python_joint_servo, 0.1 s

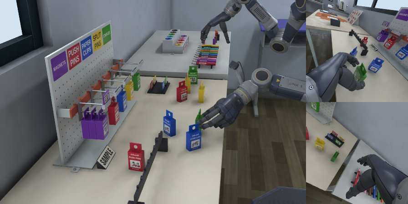R joints 65 46 -50 113 42 -98 10, 462 -324 982, 0 0 -100, 100 0 0, 96, tips 15 -12 123, 21 106 124, 4 106 125, -13 107 122, -28 104 102. L joints -5 -14 -6 113 -51 -61 125, 463 265 857, 80 -6 -60, -8 -100 0, 57, tips 15 -10 125, 24 -83 126, 6 -83 125, -10 -40 66, -21 -39 60. Torso joints 569. Base. Camera 385 1330 1388, 21 -89 -40, -98 -22 -3
right.servo_j([1.143, 0.800, -0.871, 1.979, 0.728, -1.715, 0.180])
right.gripper.move(0.096)
right.move_thumb(0.015, -0.012, 0.123)
right.move_index(0.021, 0.106, 0.124)
right.move_middle(0.004, 0.106, 0.125)
right.move_ring(-0.013, 0.107, 0.122)
right.move_little(-0.028, 0.104, 0.102)
left.servo_j([-0.080, -0.237, -0.112, 1.965, -0.897, -1.059, 2.178])
left.gripper.move(0.057)
left.move_thumb(0.015, -0.010, 0.125)
left.move_index(0.024, -0.083, 0.126)
left.move_middle(0.006, -0.083, 0.125)
left.move_ring(-0.010, -0.040, 0.066)
left.move_little(-0.021, -0.039, 0.060)
torso.move(0.569)
base.move(0.000, 0.000, 0.000)

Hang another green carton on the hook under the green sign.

left.servo_j([-0.076, -0.218, -0.109, 1.898, -0.913, -1.024, 2.219])
left.gripper.move(0.049)
left.move_thumb(0.015, -0.014, 0.125)
left.move_index(0.024, -0.079, 0.126)
left.move_middle(0.006, -0.079, 0.125)
